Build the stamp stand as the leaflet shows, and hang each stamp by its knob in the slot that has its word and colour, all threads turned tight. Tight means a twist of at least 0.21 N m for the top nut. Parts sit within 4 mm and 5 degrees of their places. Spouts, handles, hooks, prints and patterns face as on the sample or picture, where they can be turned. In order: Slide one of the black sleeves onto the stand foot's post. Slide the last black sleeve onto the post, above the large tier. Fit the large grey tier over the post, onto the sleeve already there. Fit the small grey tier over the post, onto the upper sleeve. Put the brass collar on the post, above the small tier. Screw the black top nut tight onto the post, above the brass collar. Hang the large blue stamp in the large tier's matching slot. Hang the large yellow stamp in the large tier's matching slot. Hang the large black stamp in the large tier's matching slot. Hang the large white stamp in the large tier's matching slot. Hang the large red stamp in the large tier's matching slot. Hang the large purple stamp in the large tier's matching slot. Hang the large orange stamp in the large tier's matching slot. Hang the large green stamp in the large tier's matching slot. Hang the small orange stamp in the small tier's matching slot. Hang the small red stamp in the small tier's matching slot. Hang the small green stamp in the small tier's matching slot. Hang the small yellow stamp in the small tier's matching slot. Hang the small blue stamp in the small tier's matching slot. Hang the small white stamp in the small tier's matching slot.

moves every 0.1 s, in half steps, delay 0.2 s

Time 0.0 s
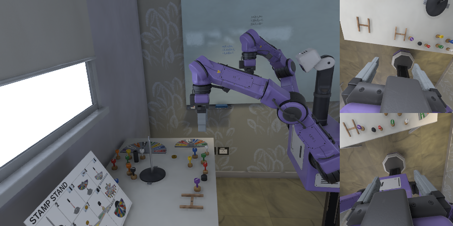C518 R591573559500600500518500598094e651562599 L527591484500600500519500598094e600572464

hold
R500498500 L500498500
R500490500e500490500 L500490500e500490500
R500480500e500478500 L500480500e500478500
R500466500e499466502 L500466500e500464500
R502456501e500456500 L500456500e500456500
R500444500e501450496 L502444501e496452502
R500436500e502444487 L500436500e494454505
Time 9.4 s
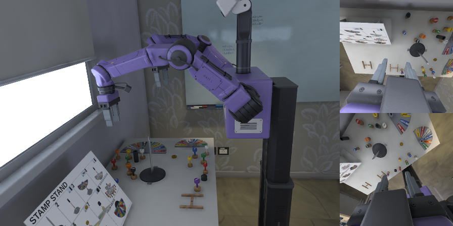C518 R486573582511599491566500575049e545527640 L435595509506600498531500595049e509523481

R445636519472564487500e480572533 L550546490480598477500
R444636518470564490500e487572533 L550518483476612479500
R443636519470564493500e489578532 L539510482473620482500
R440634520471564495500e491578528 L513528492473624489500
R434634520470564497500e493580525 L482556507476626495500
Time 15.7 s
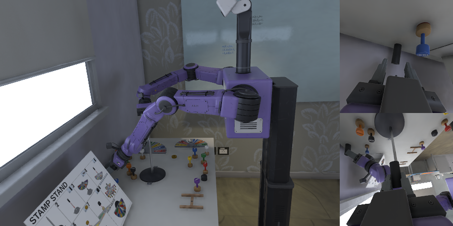C518 R464617560509564424599500512026e529565646 L406665529424564490513500401049e496569500

R505500464
hold
hold
hold
hold
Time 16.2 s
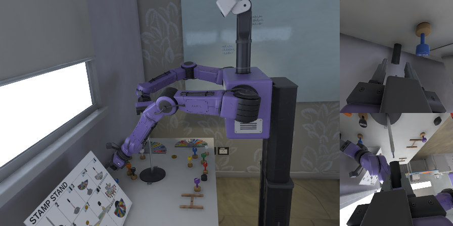C518 R465613549510564424599500513026e526562641 L406665529424564490513500401049e496569500

hold
hold
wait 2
R500514500
R503530500
R503548500
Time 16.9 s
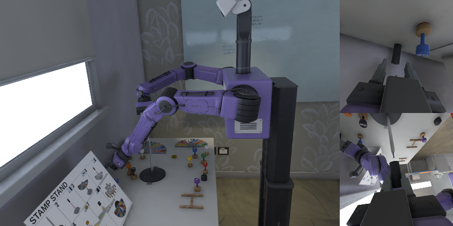C518 R465613549510564424599500513026e526562641 L406665529424564490513500401049e496569500

R500554500
R500570500
R500586500e490546493
R500610500e488556489
R500624500e491570486
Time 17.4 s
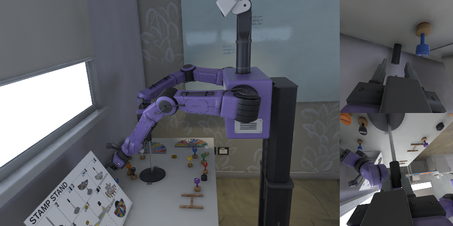C518 R465624549510564424599500513026e525566640 L406665529424564490513500401049e496569500

R500634500
R500634500
R500634500
R500622500e495574466
R500596500
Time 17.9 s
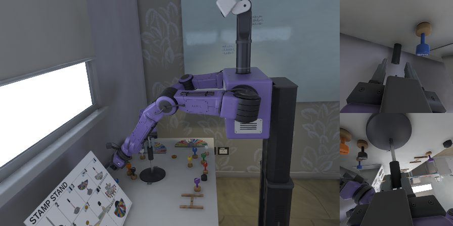C518 R465652549510564423599500513026e522580636 L406665529424564490513500401049e496569500

R500566500
R500534500
R500516500502500501523
R500504500
hold
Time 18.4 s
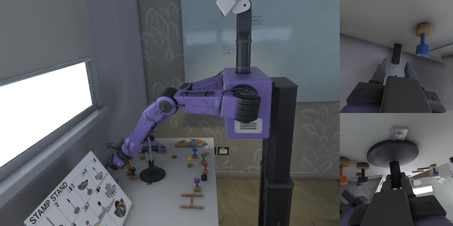C518 R465669549510564424599500513047e521592630 L406665529424564490513500401049e496569500

hold
R500498503
R499488514
R495472529500498500500
R487440548500484500500
R479416557500470500500
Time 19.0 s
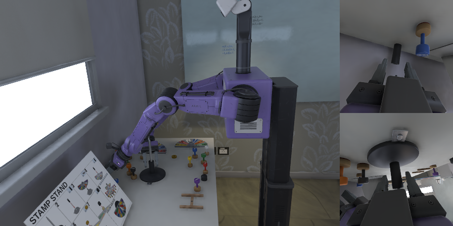C518 R465669550510564424599500513049e522592630 L406665529424564490513500401049e496569500

R476414552502462501500
R478434536503464500500
R487462518
R494484508500488500500
R500496503
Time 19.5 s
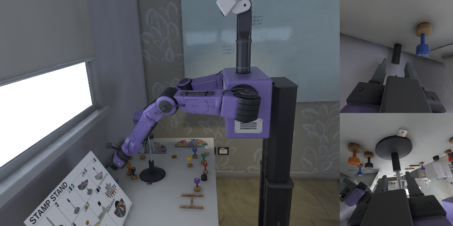C518 R461654560523565427595500531049e519585630 L406665529424564490513500401049e496569500

hold
hold
R508508509504488501500e494508491 L499504502
R517516520508470503500e490512477 L498506503
R532530544514440508500e481516453 L498506503
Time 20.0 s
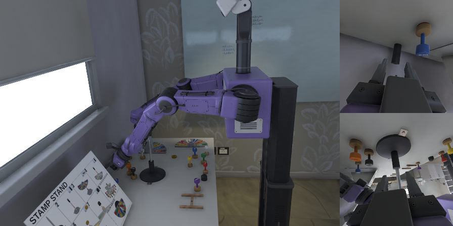C518 R461652561527565429593500536049e518584628 L406665529424564490513500401049e496569500

R542540564516412512500
R547546581518390516500
R544546588515378519504
R534540591511374521500
R523534593507372520500e495500476
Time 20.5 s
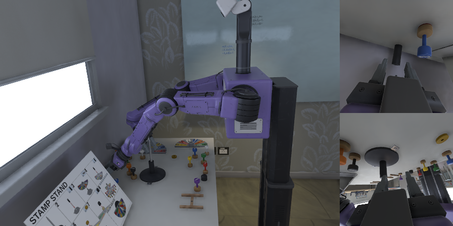C518 R467659571550573453567501574049e514587618 L406666530424564490513500401049e496570501

R510526596504372518500e500498500
R499520594501372516500e505494524
R487512590499372512500e506488535
R477506583497370508500e511486546
R469500577496370505500e516488555
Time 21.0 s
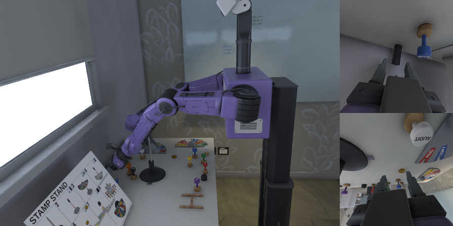C518 R472666591555582511479501598053e513587613 L406666530424564490513500401049e496570501

R463498572498372503500e523490565
R460498565499372502500e530492573
R459498557500372500500e538492579
R459498547503372500500e544494581
R459498537504372501500e550498580
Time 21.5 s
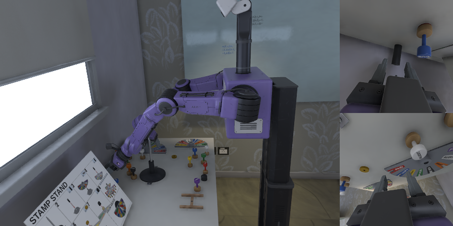C518 R465666608520585548407500538053e517585625 L406666529424564490513500401049e496570501

R461502528504372501500e557498581
R463504522503372502500e564494581
R467508517503372502500e573486583
R471510515500372503500e578488576
R475514516499376502500 L500500500
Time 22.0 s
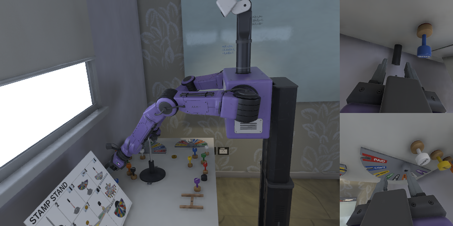C518 R457667616471584545416501445053e528584643 L406666529424564490513500401049e496570501

R480514517499384502500
R486514515500408500500
R490508513500436500500
R494504508498466499500
hold
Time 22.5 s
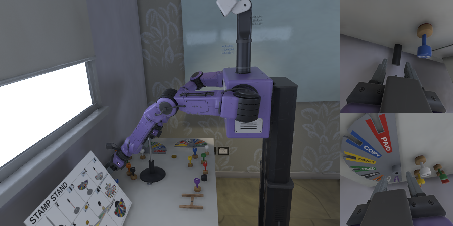C518 R452670619446584503495501400053e542579656 L406666530424564490513500401049e496570501

R499500502
hold
hold
hold
hold
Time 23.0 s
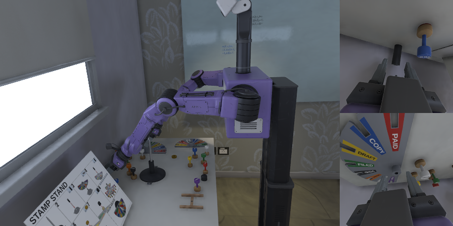C518 R451670620446584497505500400053e542578656 L406666530424564490513500401049e496570501

R488518499 L484514498
R476536499500500503500e479526481 L466528495
R464552498e469536471 L453540492
R464550498 L453538492
R475534496 L468526496
R491516498500500500460 L485512496502500501460
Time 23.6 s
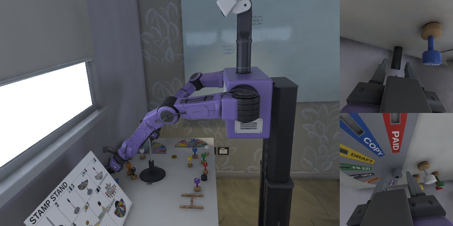C518 R446677620445584497505500400053e538583652 L399671528424564490513500401049e496582500

R500502500500500500460 L497500500502500501460
R502498501500500500467 L502498501500500500463
hold
R500496500 L500498500
R500480500 L500482500
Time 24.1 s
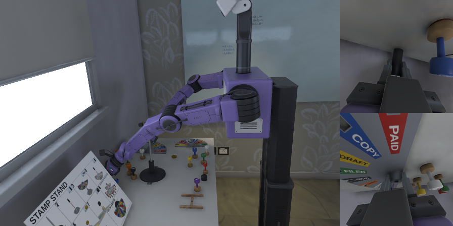C518 R445679620445584497506500400031e536584651 L398673528424564490513500401026e497587499

R502458497500502500500 L501460498
R509422479500512500500 L509422494
R518390456502522501500 L521390489
R530374427502536501500e504460508 L532362484500498500500e498338483
R538372411502544501500 L540352480500496500500e511340476
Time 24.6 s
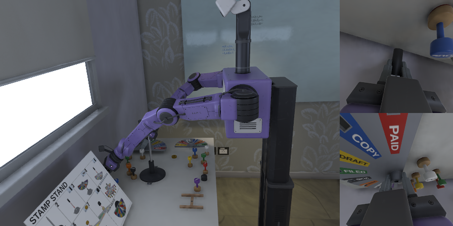C518 R445672618446584499501499400031e537581652 L398665528424564490513500401026e496580499

R543378400502550501500 L541348479500494500500e526348472
R543380397502552501500 L541348479500494500500e536360469
R545380398502554501500 L540348480501492498500e545370467
R545380398502554501500 L540348480501492498500e549384462
R546380397502558501500 L533346483501490498500e553400460
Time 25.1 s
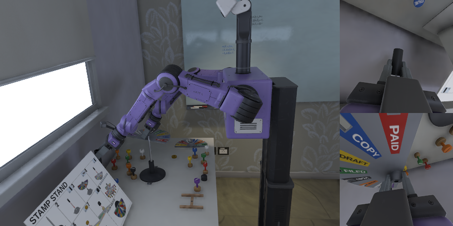C518 R454646599449584518466499406031e534573651 L406633524424564488515500401026e498546495

R545384391502560501500 L526346482500488500500e551416459
R539394382502570501500 L513344482500486500500e545434461
R531412373500580500500 L502344484498484499500e538448466
R520448365501592498500 L492348487498484499500e528464473
R513480364501596498500 L488360486500484500500
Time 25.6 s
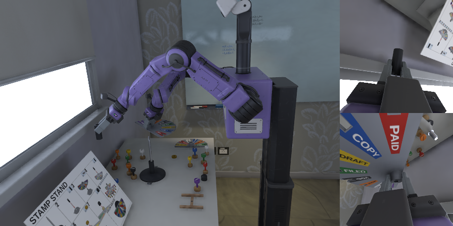C518 R464621574466584542422499437031e517553624 L412597520426564481525500403026e511522485

R509504386502580501500 L487390488500488500500
R506510419500558503500 L490424490500492500500
R503506460499530502500 L497460498
R502502487
L501494506
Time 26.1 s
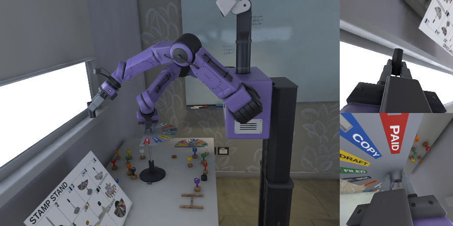C518 R465620552492584554401499487031e513548592 L409575517428565475533500405026e514519482

hold
R501496498501500498500
R501496498
hold
R502496501500500497500
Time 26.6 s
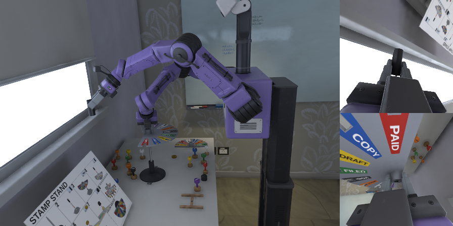C518 R465620552493584554401499489031e513549589 L409574518428564475533500406026e514518482

hold
hold
R503498500501500498500
hold
hold
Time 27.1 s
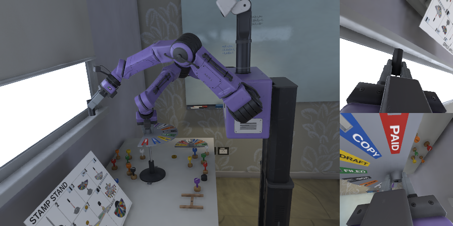C518 R465620552494584554401499489031e513549589 L409574518428564475533500406026e514518482

hold
hold
R503496500
R503494500 L503498500
hold
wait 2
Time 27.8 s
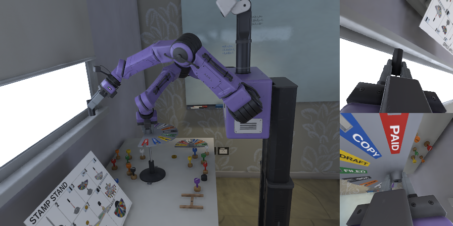C518 R465620552494584554401499489031e513549589 L409574518428564475533500406026e514518482

R504510501500498497500
R503526502 L502498501
R503540502
R502546501501498498500
R501556498e491538496
R503570500e489548494
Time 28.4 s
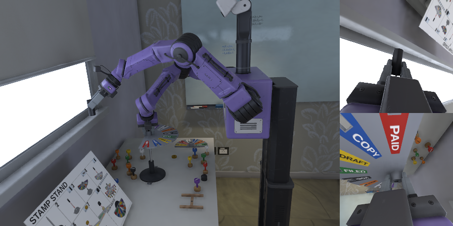C518 R465625552493584554401500488031e512552589 L409574518428564475533500406026e514518482

R503590500e489560492
R504610501e489574484
R506616499e494578485
R506608499
R506582499
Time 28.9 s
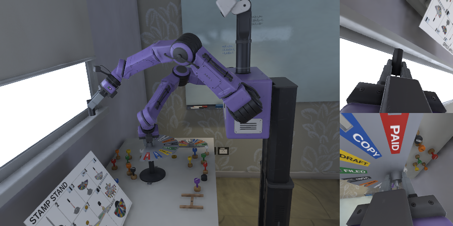C518 R465641552493583555401499488031e510561587 L409574518428564475533500406026e514518482

R506554499
R506528499
R506514499500500497522
R506506499
hold
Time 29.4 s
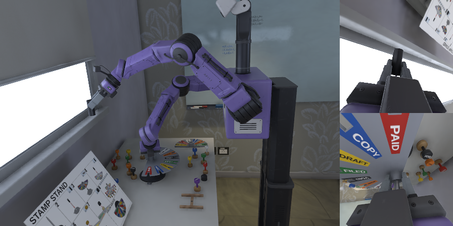C518 R465658552493584554401500488031e510573584 L409574518428564475533500406026e514518482

R500500500500500500500
R498498499
R502484491
R502468484498502499500
R504444485491506498500
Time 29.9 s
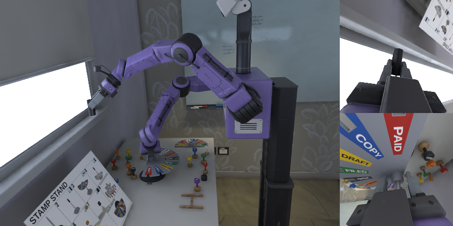C518 R466659552493584554401500487053e510573584 L409574518428564475533500406026e514518482

R500428500481512498500e497450550 L504500501
R498418539461524498500e494438614 L512508507500502500500
R494416578446532499500e507442673 L528520519500506500500
R493424612436540502500e530452711 L557538538500516500500
R495436629434540505500e559474720 L583556556500528500500
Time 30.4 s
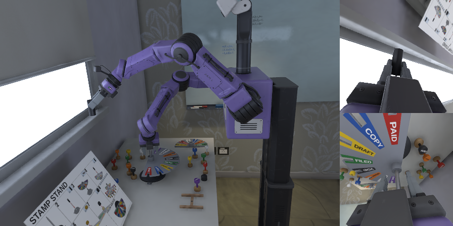C518 R466646553498590543400500496053e510562599 L410575518428564475532500405026e515517482

R500454638437536507500e585498712 L603570566500538500500
R508470642441532508500e603516691 L614578569500544500500
R522500640451524508500e615534665 L617582571500546500500e535478504
R536526638464516508500e620542636 L616582573501546498500e527484508
R555554630479506504500e613546606 L614582574501546498500e517490510
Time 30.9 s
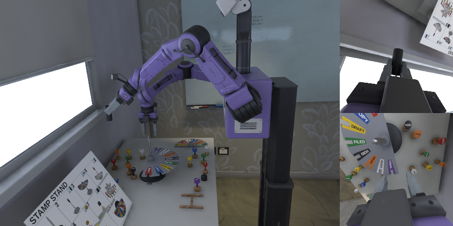C518 R465635578499600500402499521053e522560636 L427586529424564490512500401026e522512482

R571572619492498501500e605542580 L616582573500548497500e504498511
R587584604504492498500e592536560 L614580569500546500500e490508507
R597588594512490497500 L606574563500542500500
R609584585516490495500 L584558548500532500500
R618578579519490495500 L558540536501524498500
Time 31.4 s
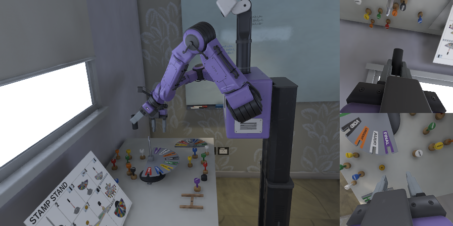C518 R477645606496599484403500526053e547569659 L452604545425564517477500403026e525510484

R628564577519494495500 L530520520
R634552572520496497500
R636544563515494496500
R630542551511492498500
R600540533504488498500
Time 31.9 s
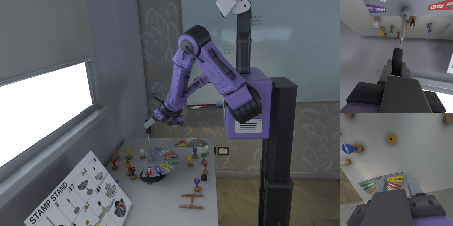C518 R503662624499600497402500520053e568573667 L464613552429564530461500408026e521513485

R567536518498488499500
R531522506498490499500
R512512501498494499500
hold
R500500500 L501500498
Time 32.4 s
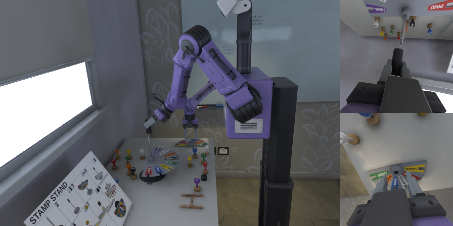C518 R524670631500600500401500512053e587575668 L465613552429564530462500408026e521513485

hold
hold
hold
hold
hold
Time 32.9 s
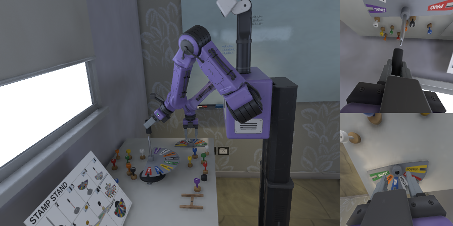C518 R524670631500600500401500511053e587575668 L465613552429564530462500408026e521513485

hold
R498500499 L498500499
hold
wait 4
L499514494
L498528489
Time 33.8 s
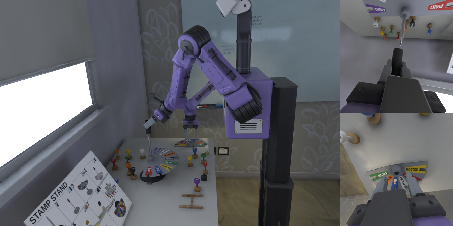C518 R523670631500600500401500511053e587575668 L464613552429564530462500408026e521513485

L498544489
R498504499 L498550493
R497522498500502500500 L500568497
R498542496 L500586500
R498558496 L500604500
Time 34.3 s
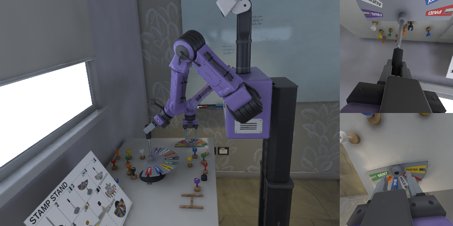C518 R523671630500600500401500511053e586575668 L464622551429564530462500408026e515518487

R498558496 L498612496
R498542499 L498592496497500500500e453572525
R498520499500500500460 L499564494
R501504498502500501460 L499534494
R500498497502500501465 L499516494500500500523
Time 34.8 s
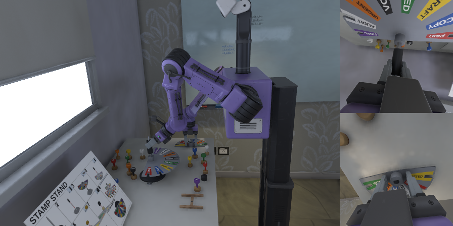C518 R523681630500600500401500512050e579576668 L464641551430564530461500408026e505532492

L498506496500498500500
L498502496
R500498500500500500500
R500494500
R500478500
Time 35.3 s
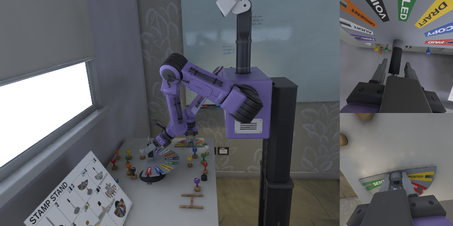C518 R523682630500600500401500512032e578577668 L464644550429564530461500408049e503536493

R496458495500502500500 L503496500
R485426476500512500500 L512488494
R469400451500524500500 L530478487500496500500
R448388423502538501500e454488495 L556476470498478493500
R434394402500548500500e410482492 L582484454498454486500
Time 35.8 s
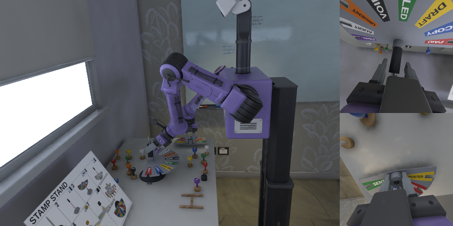C518 R521673628500600499401500516032e581576668 L465643550429564530462500408049e503535493

R425404388500554500500e379480481 L604508439498422473500
R420412384500558500500 L620530431498398463504
R418416383500560500500 L630546431503384452500
R417418382500562500500 L637552438511382448500e495516519
R416418379500564500500e370450429 L639558450525382447500e474526488
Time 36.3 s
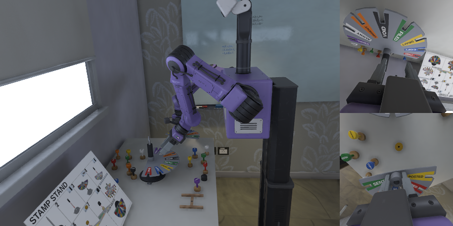C518 R506652606500600500414500551032e563572666 L484644539435576496508502400053e509529499

R417418377500564500500e382448418 L636564460536384449500e461534468
R419418378499566502500e393444409 L631572474543382457500e461538468
R419416381500566503500e408438400 L622578487545382467500e466542479
R421414382500570503500e418436390 L612580505545384477500e478540503
R421416382500570500500e428440383 L599574515542390484500e489538524
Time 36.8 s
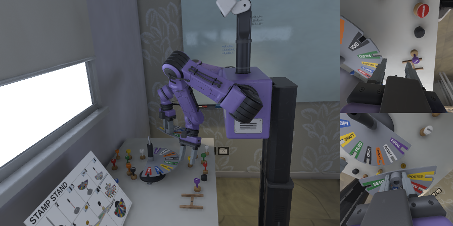C518 R488634580500600500448500586032e535560651 L513657530482596478583503444053e505534498

R417432384500574500500e437450377 L577558518534412491500e495532529
R417454392499572502500e446466376 L554538515524438495500e489534514
R426482416499560502500 L528520509514466498500
R444500445499542502500
R468508476499522502500 L503502502
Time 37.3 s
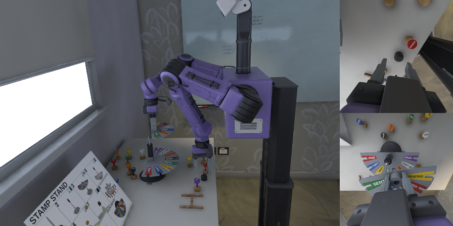C518 R469620553500600500504500600032e517548620 L531670532499600499599501511053e502544501

R486504495
R496500505
hold
hold
hold
